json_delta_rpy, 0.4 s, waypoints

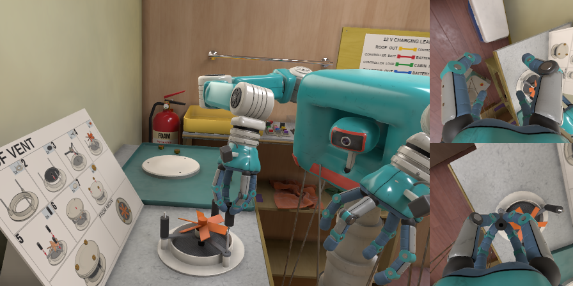R 487 49 143, 24 17 -96, -10 -97 -20, 13, tips 0 -13 122, 12 0 122, 0 13 123, -14 0 122. L 436 293 191, 42 -19 -89, 91 5 42, 90, tips 0 52 124, 51 0 123, 0 -51 123, -51 0 123. Base. Camera 811 549 454, -47 -84 -29, -88 47 6

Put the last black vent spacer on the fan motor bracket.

{"right": {"position": {"x": 0.0, "y": -0.4, "z": -19.3}, "rotation": {"roll": -0.3, "pitch": 0.3, "yaw": 0.0}, "grip": 0.00, "thumb": {"thumb_x": 0.0, "thumb_y": 10.2, "thumb_z": -5.6}, "index": {"index_x": -14.0, "index_y": 1.0, "index_z": -7.0}, "middle": {"middle_x": 0.0, "middle_y": -16.3, "middle_z": -9.0}, "ring": {"ring_x": 14.9, "ring_y": 1.0, "ring_z": -8.8}}, "left": {"position": {"x": 0.0, "y": -0.1, "z": 0.0}, "thumb": {"thumb_x": 0.0, "thumb_y": 0.2, "thumb_z": 0.0}, "index": {"index_x": 0.3, "index_y": 0.0, "index_z": 0.0}, "middle": {"middle_x": 0.0, "middle_y": -0.3, "middle_z": 0.0}, "ring": {"ring_x": -0.3, "ring_y": 0.0, "ring_z": 0.0}}, "base": {"forward": -0.3, "left": 0.0, "turn_left": 0.0}}
